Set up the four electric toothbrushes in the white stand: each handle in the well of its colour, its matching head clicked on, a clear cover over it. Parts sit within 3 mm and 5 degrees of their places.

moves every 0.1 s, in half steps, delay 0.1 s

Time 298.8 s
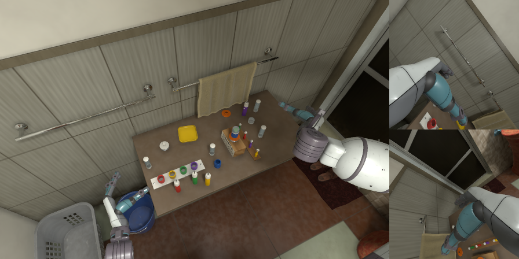C555 R594669398472526592589542515119t521486652i530630654m506630655e679654290 L428707336544509589590496456119t521513652i530370654m506370654e424799212

hold
R500496500 L500496500
R501488498e499486497 L500488500e513496509
R501478498e499472494 L501478498e525490512
R501470498e498458492 L501470498e528480512
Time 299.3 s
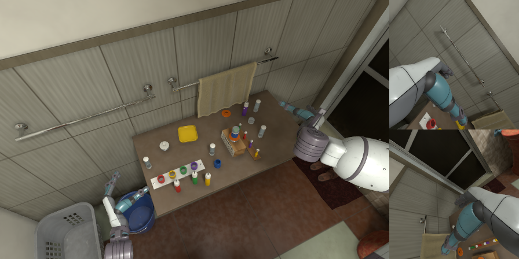C555 R594667398472526592589542515119t521486652i530630654m506630655e679651290 L428704336544509589590496456119t521513652i530370654m506370654e427798214

R501462498e498448492 L500462500e527472511
R499452497e497440491 L500454500e523462513
R498446499500500500500e495436489 L500446500e519458518
R500444500e495438489 L500444500e515458520
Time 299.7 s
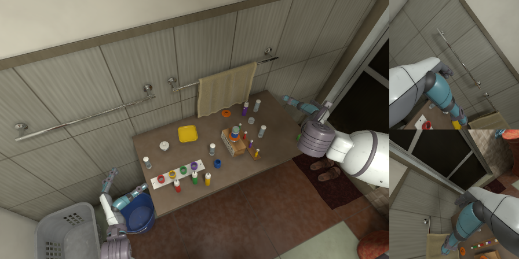C555 R594657397472526592589542515119t521486652i530630654m506630655e679639288 L428695335544509589590496456119t521513652i530370654m506370654e431790217

R500450500e497442491 L500448500502500501500e514458515
R500456500e497448493 L500456500e514462507
R500458500e497450493 L500458500e513462506
R500460500e497450493 L500458500e511462505
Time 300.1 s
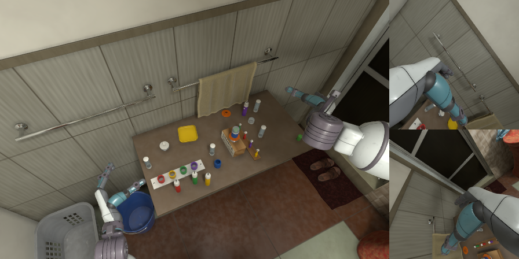C555 R594647397472526592589542515119t521486652i530630654m506630655e678627286 L428684335544509589590497456119t521513652i530370654m506370654e434782220

R500460500e497450493 L500458500e510460507
R500460500e499452494 L500460500e511462505
R500456500502500501500e497450493 L500456500e512460508
R500456500e497450493 L500458500e511460505
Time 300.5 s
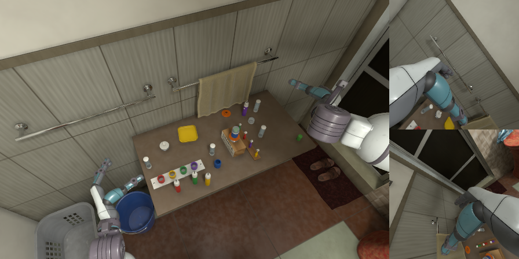C555 R594637397472525593589543515119t521486652i530630654m506630655e677617285 L428674335544509589590497456119t521513652i530370654m506370654e436774221

R500454500e497448493 L500456500e510458507
R500458500e496450495 L500458500e511460505
R500456500e496450495 L500454500e510458507
R500458500e497450493 L500458500e511458502
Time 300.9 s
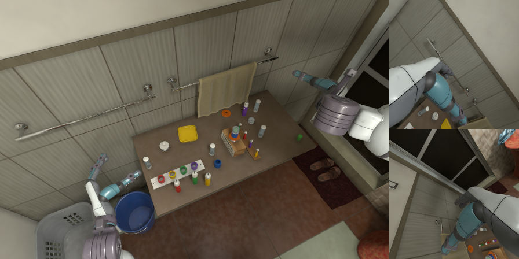C555 R594628397472525593589543515119t521486652i530630654m506630655e677606284 L428666335544509589590497456119t521513652i530370654m506370654e438765223

R501458498e497448493 L500456500e511458502
R501458498e497446493 L500458500e513458502
R498454499e496444492 L500454500e514456505
R498456499e496444495 L500456500e514456500
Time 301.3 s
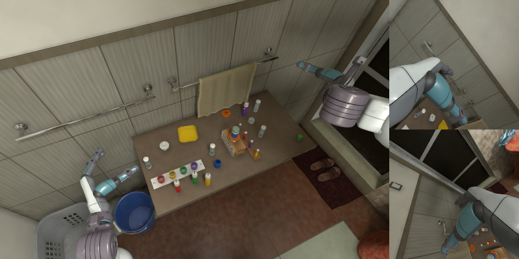C555 R594619397472525593589543515119t521486652i530630654m506630655e676594282 L428657335544509589590497456119t521513652i530370654m506370654e441756223

R500456500e496442492 L500456500e516454499
R502456501e496440492 L500456500e518454498
R500454500e494436491 L500454500e520454499
R500462500e493436493 L500462500e523456494
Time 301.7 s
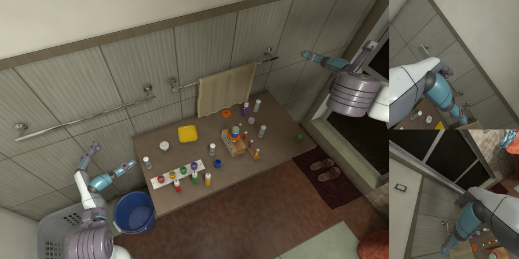C555 R594610397472525593589543515119t521486652i530630654m506630655e675582281 L428647335544509589590497456119t521513652i530370654m506370654e444746223

R500470500e493438495 L500470500e528458488
R499482502498500499500e491448499 L499484502e530466484
R498492503e492466502 Le524480493
R498504503e493486503 L499504502498500499500
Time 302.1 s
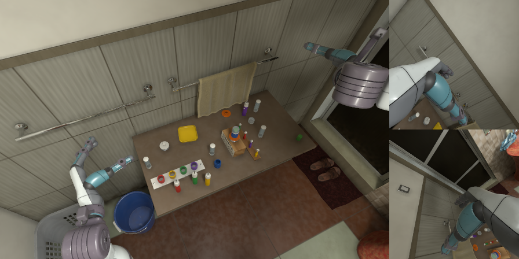C555 R594605397472526593589542515119t521486652i530630654m506630655e673571281 L428643335544509589590497456119t521513652i530370654m506370654e450739221

R499504502498500499500e499500502
R500496500e501500498 L500496500
hold
L501496498
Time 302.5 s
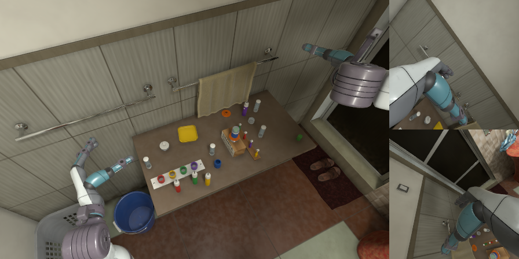C555 R594606398473527592590542514119t521486652i530630654m506630655e673570281 L427644336544509589590496456119t521513652i530370654m506370654e451739220

hold
B503496500
B508490500
B514483500
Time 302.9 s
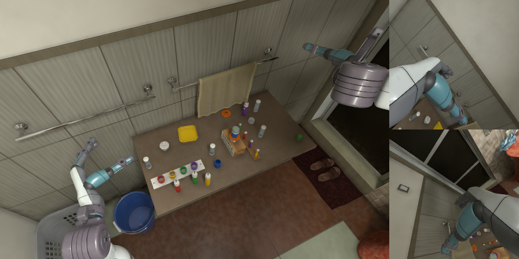C555 R594605398473526593590542515119t521486652i530630654m506630655e674570283 L428643336544509589590496456119t521513652i530370654m506370654e452739222

B518477500
B522472500
B526468500
B528466500
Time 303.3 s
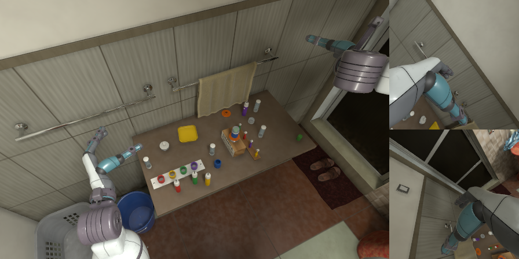C555 R601606412473527592590542514119t521486652i530630654m506630655e680570296 L435644350544509589590496456119t521513652i530370654m506370654e458739235

B528465500
B528465500
B527466500
B524469500
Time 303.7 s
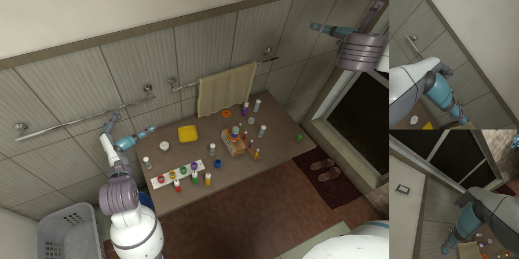C555 R610606430473527592590542514119t521486652i530630654m506630655e689570313 L443644367544509589590496456119t521513652i530370654m506370654e466739252

B521473500
B517479500
B512485500
L496498495 B507492500
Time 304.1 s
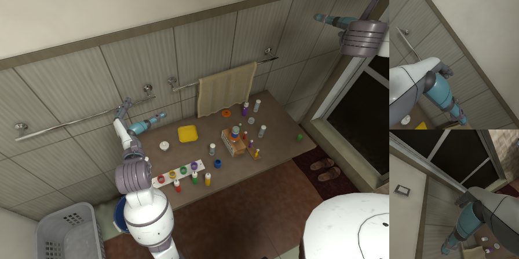C555 R616606441472527592589542514119t521486652i530630654m506630655e694570323 L449644379544509589590496456119t521513652i530370654m506370654e472739263

hold
hold
hold
hold
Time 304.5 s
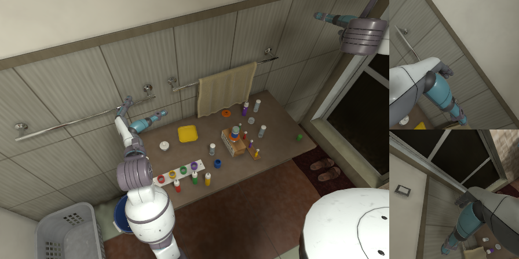C555 R615606440473526592590542515119t521486652i530630654m506630655e694570324 L449643379544509589590496456119t521513652i530370654m506370654e472739264

hold
hold
hold
hold
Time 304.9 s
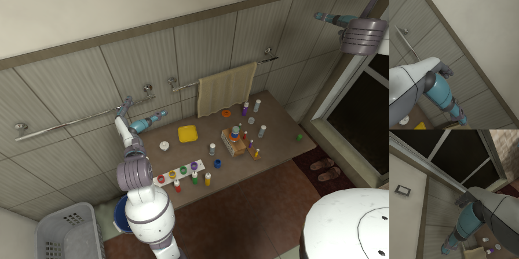C555 R616606441473527592590542514119t521486652i530630654m506630655e694570324 L449644379544509589590496456119t521513652i530370654m506370654e472739264

hold
Rm500499500
Ri498500500m500485501
Ri495500500m500447484
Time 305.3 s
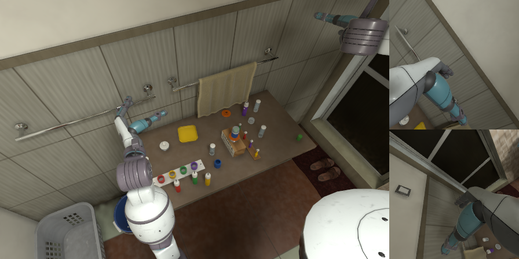C555 R616606441473526592590542515119t521486652i530630654m506627655e694570324 L449643379544509589590496456119t521513652i530370654m506370654e472739264

Ri493500499m502430455
Ri494500499m503444445
Rm502476459
R500500500m501494482 L500500500
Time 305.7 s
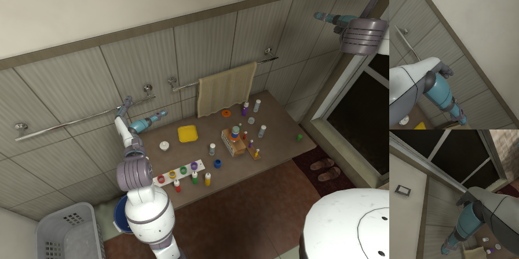C555 R616606441473526592590542515086t521486652i522629653m508555602e694570324 L449643379544509589590496456119t521513652i530370654m506370654e472739264

Rm500498492
Rm500500494
Rt500501500i499493502m500500496
R500502500t500504501i499488502 L495500497e488498492
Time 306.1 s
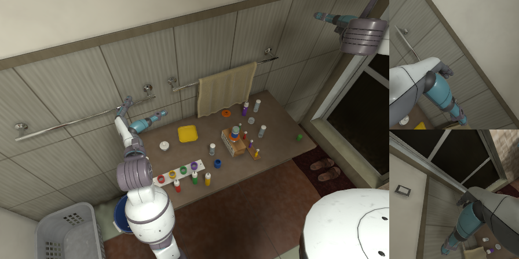C555 R616606441473526592590542515084t521486652i522628653m508554593e694570324 L449644379544509589590496456119t521513652i530370654m506370654e472739264

R498506499t500507502i500486502 L488500492500498500500e475498480
R496508499t500510501i500488500 L475500483500494500500e459496467
R494510501t500511501i500489500 L464500475500492500500e462496464
R496508502t500511500i500489500 L451500469500490500500e474498468
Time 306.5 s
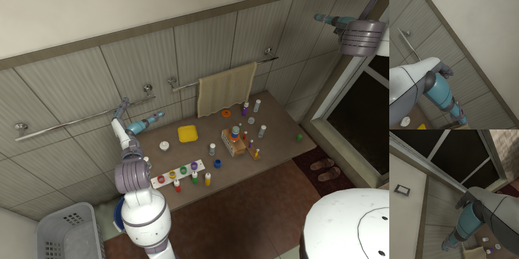C555 R615607441473526592590542515065t522497654i521611655m508554593e694571325 L444643376541509591591496459119t521513652i530370654m506370654e465738258

Rt500509499i500489500 L444500464500488500500
Rt500510500i500489500 L438500460500486500500
Rt500510500i500495500 L433500457500486500500
Rt500511500i500495500 L430500454500486500500
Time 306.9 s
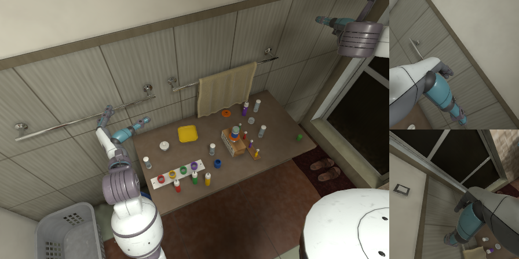C555 R615608441472526592590542515047t522509654i521598655m508554593e694570325 L431643368533509594595496468119t521513652i530370654m506370654e462738252

Rt500510500i500497500 L426500452500484500500
R498500499t500499500 L426498452500484500500
Rt500511499i501485498m500500498 L428498453500484500500
Rt500501500i500499500m501500500 L433500457500484500500e485498473
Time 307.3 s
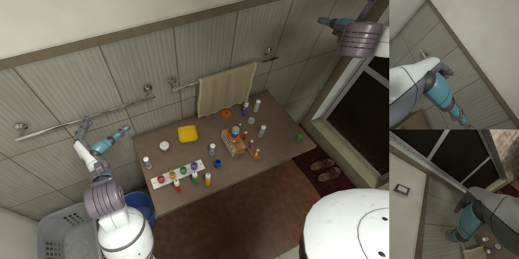C555 R615608441472526592590542515037t522516654i522593654m508554593e694570325 L415643358522509597597496478119t521513652i530370654m506370654e459738247

Rt500504500 L439500461500486500500
Rm500500501 L446500466500488500500
Rt500501500 L454500471500490500500
L466500479499492502500
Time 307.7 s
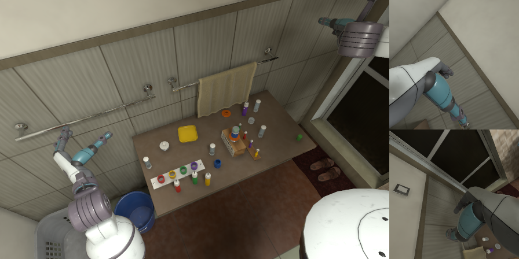C555 R615608441472526592590542515034t522520653i522595655m509554593e694570325 L403643350514509599599496486119t521513652i530370654m506370654e457738242

L479500488499494502500
L489500495
hold
L500500500
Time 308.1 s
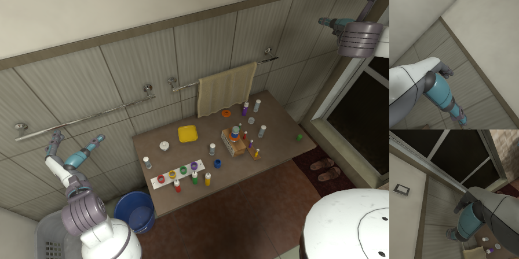C555 R615608441473526592590542515034t522520653i522595655m508554593e694570325 L400643348511509599599497489119t521513652i530370654m506370654e456737241

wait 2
R500502500
R500506500499500504500
R497514501496498509500e507510500
R496522502494498515500e508512498
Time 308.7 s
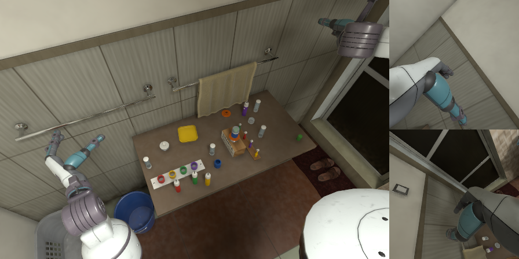C555 R614609441471527592588545514034t522520653i522595655m508554593e695572325 L400643348511509599599497489119t521513652i530370654m506370654e456737241

R493528503493498522500e511516498
R490536500491498528500e517526500
R486540500491496535500e521530497
R483548500489496541500e523536499
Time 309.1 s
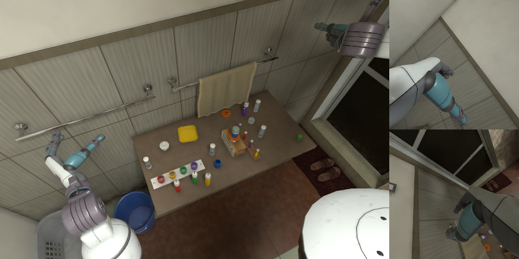C555 R612617441464526590577562513033t522520653i522595655m508554593e698576325 L400643348511509599599497489119t521513652i530370654m506370654e456737242

R478552500486496546500e524542500
R473552496484498552500e527548499
R466550494482498558500e527552499
R460550492480500564500e529558500
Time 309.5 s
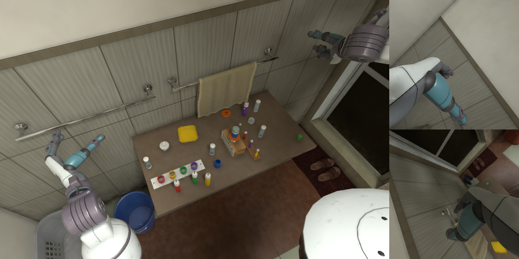C555 R605627441454520587549587506033t522521653i522595655m508554593e703585325 L400643348511509599599497489119t521513652i530370654m506370654e456737242

R454544490478502572500e529564500
R449538489477502576500e529572500
R447530488474504581500e527576499
R446520490471506585500e526582501
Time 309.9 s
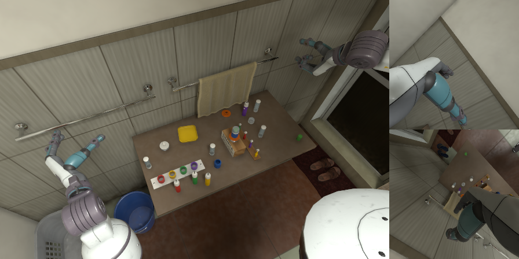C555 R595635439449508586496599489033t522521653i522595655m508554593e708599326 L400643348511509599599497489119t521513652i530370654m506370654e456737242

R445508492469508588500e521586505
R448498494467508594500e521592502
R455490498465510597500e518598502
R464480507462512598500e514602505
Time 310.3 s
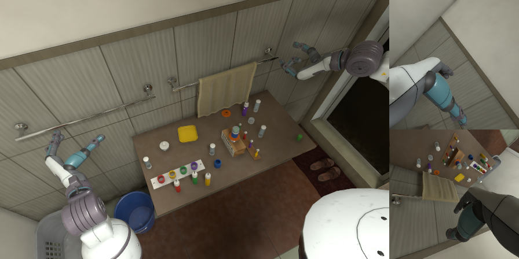C555 R584634437455496589435570470033t522521653i522595655m508554593e712616326 L400643348511509599599497489119t521513652i530370654m506370654e456737242

R474476514460512598500e506606509
R484476520457514602500e500612507
R495474525456514603500
R506478533456516603500
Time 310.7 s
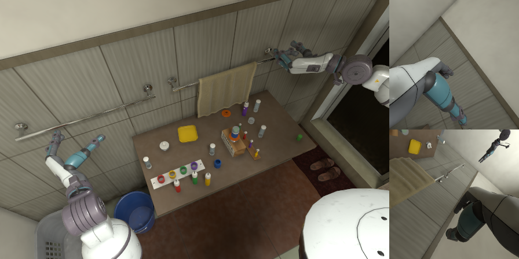C555 R581629441467497594406498467033t522521653i522595655m508554593e712634328 L400644348511509599599497489119t521513652i530370654m506370654e456738242

R519486540454516602500
R526498544454518602500
R532518549454518599500e468616515
R535532551453520597500e467602513
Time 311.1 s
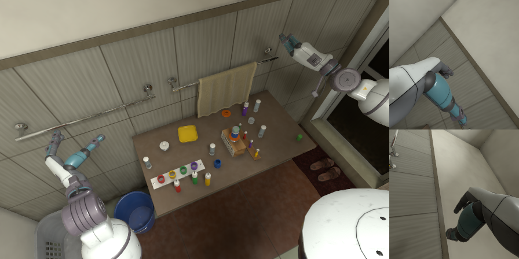C555 R586629450476511596432427491033t522521653i522595655m508554593e708655331 L400643348511509599599497489119t521513652i530370654m506370654e456738242

R539546549453520594500e462596513
R536568546454522589500e459592513
R532578541454522585500e457586514
R525590534453524579500e454582514
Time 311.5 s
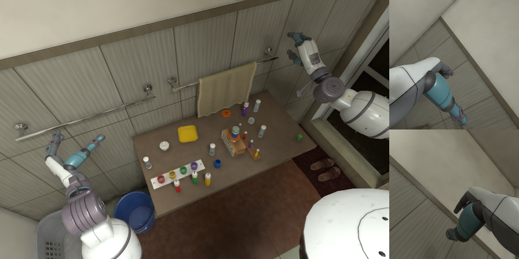C555 R594642460475529592492404528033t522521653i522595655m508554593e700673333 L400643348511509599599497489119t521513652i530370654m506370654e456737242

R515604527454524575500e451576515
R505606518455526569500e449570514
R499608509455526562500e449564514
R492610502457524556500e449558514
